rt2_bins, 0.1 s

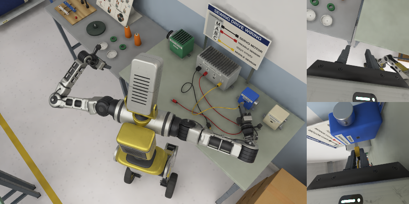R 389 -481 69, 91 40 0, 0 0 -100, 13. L 362 381 181, 48 -22 -85, -42 -91 0, 46. Base. Camera -456 -294 1451, 45 21 -87, 33 -94 -5

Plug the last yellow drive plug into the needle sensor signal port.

0 129 127 127 128 128 128 255 128 128 128 128 128 128 148 128 128 128
